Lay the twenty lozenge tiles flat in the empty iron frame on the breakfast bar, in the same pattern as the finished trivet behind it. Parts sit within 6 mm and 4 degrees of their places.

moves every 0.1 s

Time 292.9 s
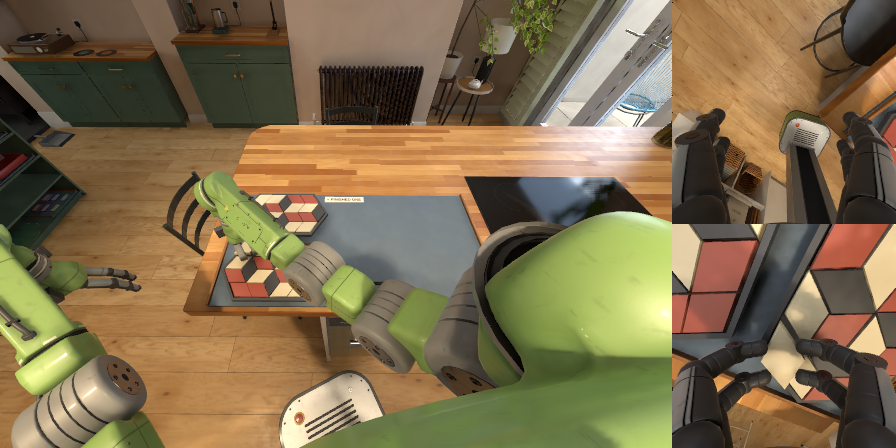C554 R430667350500600500550500413027t518477630i518520631m482520631r482478632e490611301 L363641297500600500575500567126t518574647i518426647m482426647r482574647e418604248 E475553

R504498500
hold
R503499500
hold
hold
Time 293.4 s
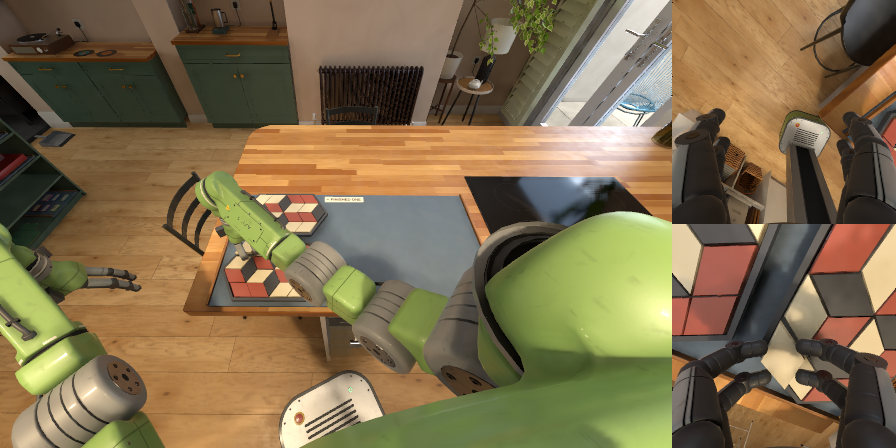C554 R430667350500600500550500413027t518477630i518520631m482520631r482478632e490611301 L363641297500600500575500567126t518574647i518426647m482426647r482574647e417604248 E475553

R501502500500502500500
R501505500500503500500
R501506499
R502505499500501501500
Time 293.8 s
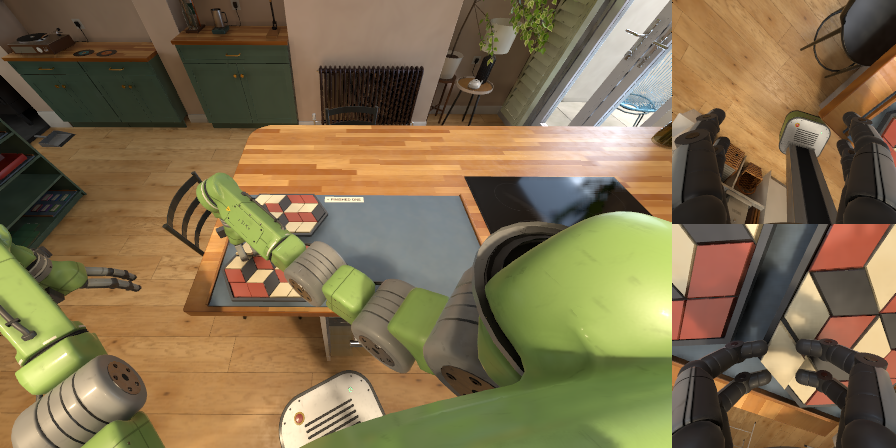C554 R430669350500600500547500412027t518477630i518520631m482520631r482478632e490612301 L363641297500600500575500567126t518574647i518426647m482426647r482574647e417604248 E475553

R502503498
R502501498
R502501498
R502502498
